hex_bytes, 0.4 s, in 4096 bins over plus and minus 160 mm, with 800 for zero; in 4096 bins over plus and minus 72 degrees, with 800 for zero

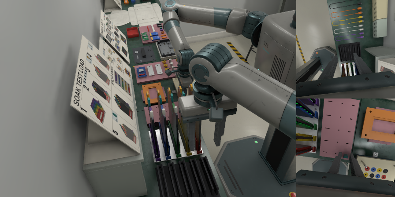R 88 847 942, -8 100 -1, -14 0 99, 30. L 98 539 415, 0 100 0, -99 0 -14, 60. Camera 893, -7 65 75, 99 11 0

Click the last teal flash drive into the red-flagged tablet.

8018037FC800800800FFF800800800800800800871
